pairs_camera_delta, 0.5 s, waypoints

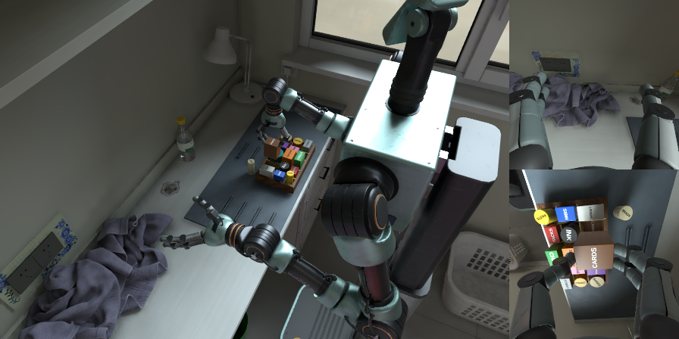R 69 -107 1491, 1 66 75, -89 -33 31, 49, tips 0 -33 145, 12 33 146, -12 33 147. L -189 133 1036, -88 -18 43, 43 -68 60, 126, tips 0 75 145, 12 -74 147, -12 -74 147. Base. Camera 1210, -1 -67 -74

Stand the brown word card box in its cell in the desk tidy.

R: position x=-6 y=+18 z=+2 rotation rx=-0.1 ry=-1.0 rz=-1.2 grip=-15 thumb thumb_x=+0 thumb_y=+10 thumb_z=-2 index index_x=+0 index_y=-9 index_z=-2 middle middle_x=+0 middle_y=-10 middle_z=-1 | L: position x=+1 y=-1 z=+0 rotation rx=+0.0 ry=+0.0 rz=+0.1 | base forward=+0 left=+0 turn_left=+0.0
